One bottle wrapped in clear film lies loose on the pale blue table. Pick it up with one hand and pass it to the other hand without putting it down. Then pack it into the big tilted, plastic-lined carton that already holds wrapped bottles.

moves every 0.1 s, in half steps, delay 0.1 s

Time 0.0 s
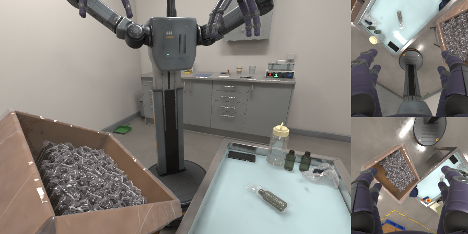C521 R433469454500600500595500532151t522413676i522587676m478587676r478413676e370433535 L552491433500600500405500468151t522588676i522412676m478412676r478588676e609453519

hold
R500506500 L500506500
R500518500e500518500 L500518500e500518500
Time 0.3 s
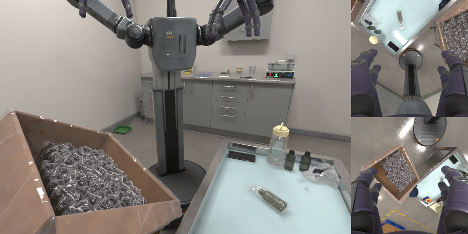C521 R432469454500600500595500532151t522413676i522587676m478587676r478413676e370433535 L552492433500600500405500468151t522588676i522412676m478412676r478588676e608453519

R500534500e500536500 L500536500e500536500
R500546500e500546500 L500546500e500546500
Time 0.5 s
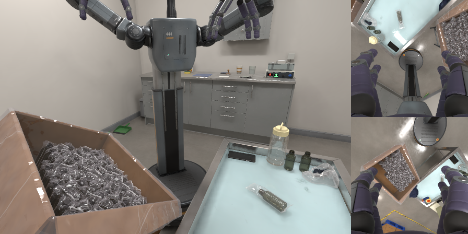C521 R432472454500600500595500532151t522413676i522587676m478587676r478413676e370435535 L552495433500600500405500468151t522588676i522412676m478412676r478588676e609454519

R502550499e498546501 L500550500e502546499
R502548499e498544501 L500548500e502544499
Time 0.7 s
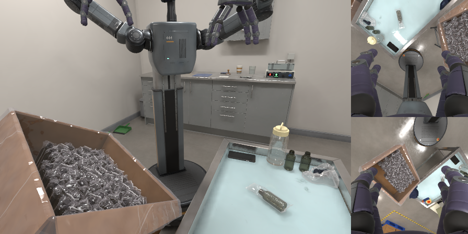C521 R432478454500600500595500532151t522413676i522587676m478587676r478413676e370440535 L552500433500600500405500468151t522588676i522412676m478412676r478588676e609460519

R501538502e500540500 L500538500e500540500
R499522502e504532501 L501522502e496532501
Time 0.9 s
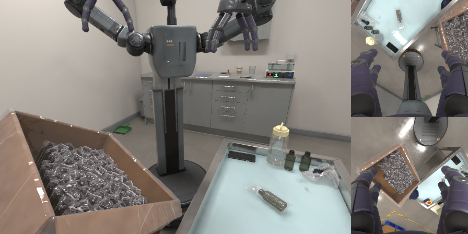C521 R433483454500600500595500532151t522413676i522587676m478587676r478413676e370445535 L552505433500600500405500468151t522588676i522412676m478412676r478588676e609465519

L501506502
hold
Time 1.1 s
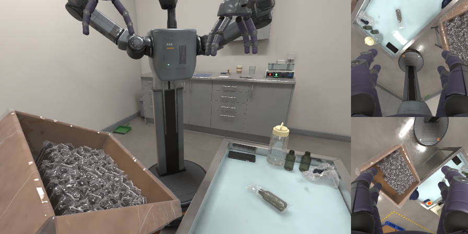C521 R432485454500600500595500532151t522413676i522587676m478587676r478413676e370449535 L552507433500600500405500468151t522588676i522412676m478412676r478588676e609468519

hold
hold
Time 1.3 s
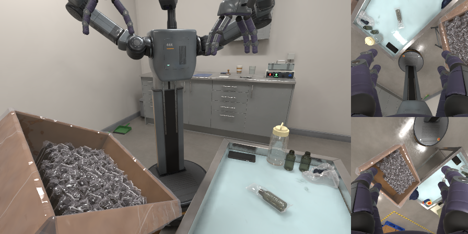C521 R432484454500600500595500532151t522413676i522587676m478587676r478413676e370449535 L552507433500600500405500468151t522588676i522412676m478412676r478588676e608468519

hold
R503524489t500507500i500493500m500493500r500507500 L510524493t500492500i500508500m500508500r500492500
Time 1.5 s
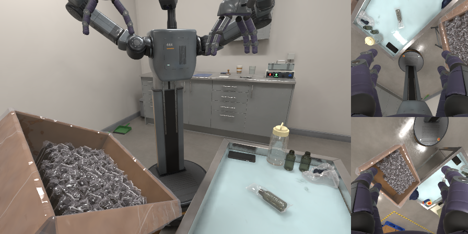C521 R432485454500600500595500532151t522413676i522587676m478587676r478413676e370449535 L552507433500600500405500468151t522588676i522412676m478412676r478588676e608468519

R503550481t500512500i500488500m500488500r500512500 L519550486t500488500i500512500m500512500r500488500
R499566467501498496500t500511500i500489500m500489500r500511500 L530574479501498502500t500489500i500512500m500512500r500488500
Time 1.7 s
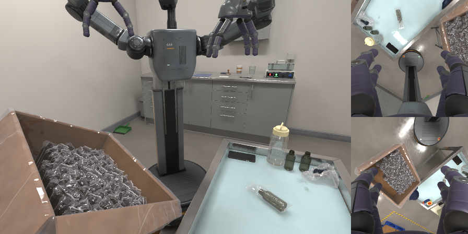C521 R433488453500600500595500532147t522417676i522583676m478583676r478417676e370449534 L553510433501600500405500468147t522583676i522417676m478417676r478583676e609469519

R495568458501498487500t500508499i500489499m500489499r500511499 L536586473499496502500t500492500i500511500m500511500r500489500
R492558463502496477500t500506500i500489500m500489500r500511500 L540594470499496502500t500494500i500511500m500511500r500489500
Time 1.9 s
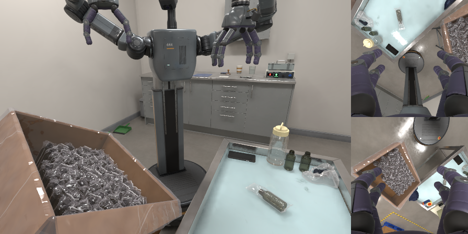C521 R433495449503600500594497533132t522424676i522575676m478575676r478425676e369451532 L557519430500600500406500467131t522576676i522425676m478425676r478575676e611473519

R490544470502494468500t500505500i500489500m500489500r500511500 L538594473499496502500t500495500i500511500m500511500r500489500
R489536476501494465500t500506500i500488500m500488500r500512500 L539592475498494501500t500494500i500511500m500511500r500489500
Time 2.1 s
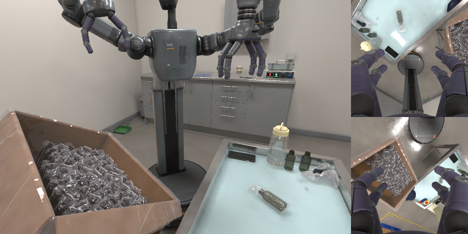C521 R432501445513599502593488535121t522428676i522568676m478568676r478432676e365457530 L561530427499600500406499465121t522571676i522432676m478432676r478568676e613477519

R490534480501494465500t500507500i500489500m500489500r500511500 L540592472496494501500t500493500i500504500m500504500r500496500e510530499
R492532479501492466500t500508500i500496500m500496500r500504500 L544594471497494503500t500492500i500504500m500504500r500496500
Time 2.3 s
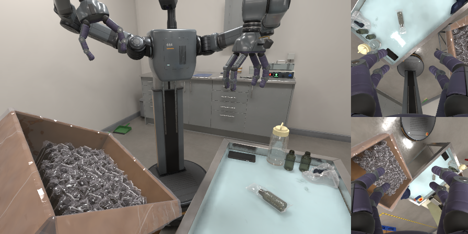C521 R431505442526596502590475537110t522432676i522561676m478561676r478439676e361465529 L565540424499600499407498463111t522568676i522438676m478438676r478562676e614482519

R494530479501492466500t500509500i500495500m500495500r500505500 L546594471497494503500t500492500i500504500m500504500r500496500
R496530478502494464500t500509500 L545594469497494503500t500501500i500505500m500505500r500495500
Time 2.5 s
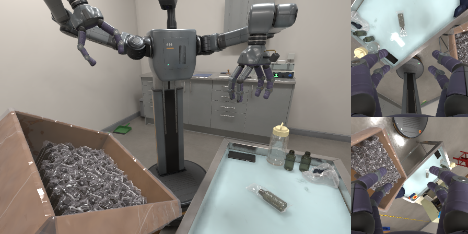C521 R431509440539592504584463539102t522437676i522558676m478558676r478442676e358471529 L570550420497600498408497461105t522563676i522439676m478439676r478561676e615485518

R494530479502494464500t500499500i500494500m500494500r500505500 L543594469497494503500t500491500i500520499m500520499r500480499
R492532479503494466500t500509500i500480498m500480498r500520498 L540594472497494503500t500497500i500501500m500501500r500499500
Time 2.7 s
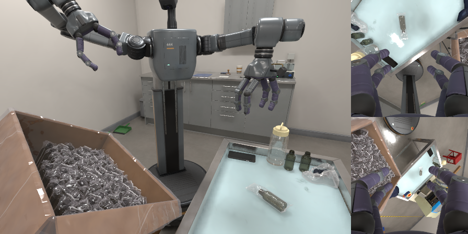C521 R431512438551586506577451541094t522443676i522556676m478556676r478444676e357475530 L575561417496600497409495459100t522562676i522443676m478443676r478558676e616490518

R493532481503494466500t500503500i500499500m500499500r500501500 L540594472497494503500t500498500i500501500m500501500r500499500
R495532481501492465500t500511499i500490499m500490499r500510499 L540594470496492501500t500501500i500491500m500491500r500509500
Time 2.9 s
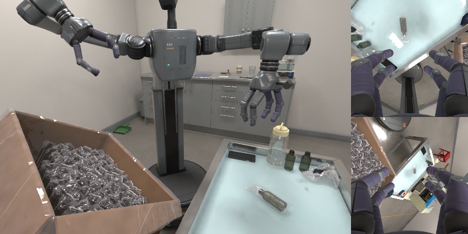C521 R430515435562578509569441542082t522445676i522546675m478546675r478454675e356478530 L579571414495600497410494457088t522557676i522449676m478449676r478551676e615495517

R495530481501492465500t500499500i500510501m500510501r500490501 L540596470498492501500
R497532480502494464500 L536596473497494503500
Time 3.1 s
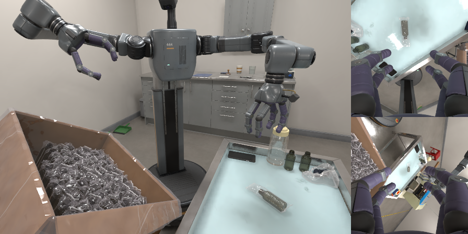C521 R430518433572569511559432544078t522449676i522546676m478546676r478454676e356481529 L584582410494600496411493454094t522558676i522445676m478445676r478555676e614500515

R498534478502494464500 L534596474497494503500
R498534478503494466500 L532598474496494501500
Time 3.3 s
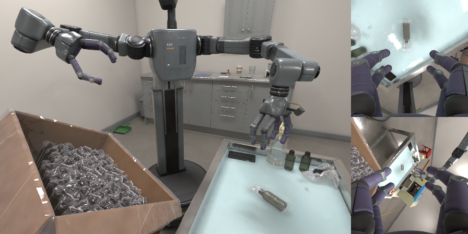C521 R430521431580558514548424544087t522446676i522552676m478552676r478447676e355483527 L588592407493600495412492453096t522558676i522443676m478443676r478557676e612506513

R498536480503494466500 L528598475496494501500
R500538479501494466500 L523594479496496501500
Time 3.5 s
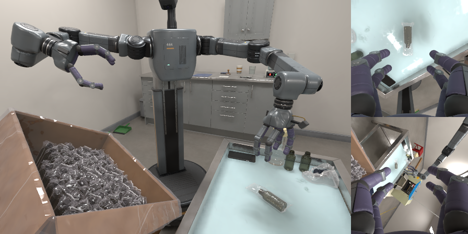C521 R430525429587547516536418544089t522446676i522554676m478554676r478446676e355487524 L591603405493600495414491451096t522558676i522443676m478443676r478557676e609512511

R502536479502494470500 L516588483496496501500
R505536480502496477500 L511578487
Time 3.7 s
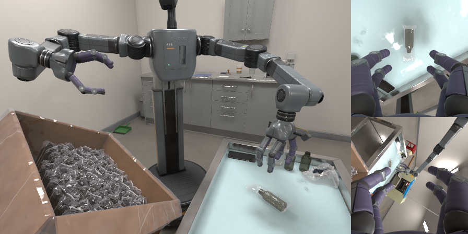C521 R430529426592536519524414545089t522446676i522554676m478554676r478446676e355490520 L594614403492599494414490449096t522558676i522443676m478443676r478557676e605518509

R509538481501498483500 L506566490
R512536482500498492500 L500552494
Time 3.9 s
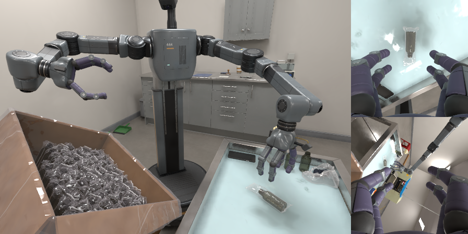C521 R431532424594528520516412544089t522446676i522554676m478554676r478446676e356494516 L595622401492599494415489449096t522558676i522443676m478443676r478557676e601523507

R511532487 L499540496
R506518492500500500500 L499520498
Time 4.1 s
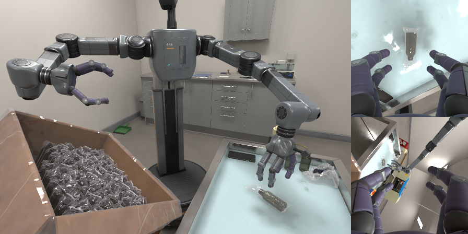C521 R432536422594525521514412545089t522446676i522554676m478554676r478446676e357497513 L595628401491599493415489449096t522558676i522443676m478443676r478557676e597526506

L500506500
hold
